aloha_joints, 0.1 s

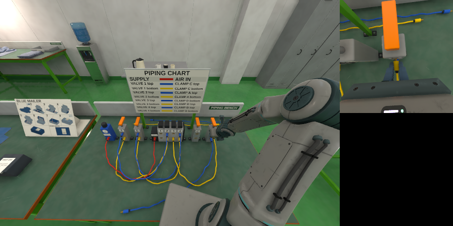R joints 26 29 27 129 -76 4 56, 528 6 111, 39 11 -91, 26 -97 -1, 13. Torso joints 597. Base. Camera 3 172 764, 70 20 -68, 27 -96 0
[0.452, 0.512, 0.465, 2.258, -1.331, 0.077, 0.971, 0.12, 0.597, 0.000, 0.000, 0.000]

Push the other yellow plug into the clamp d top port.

[0.468, 0.511, 0.483, 2.253, -1.327, 0.077, 0.966, 0.00, 0.597, 0.000, 0.000, 0.000]
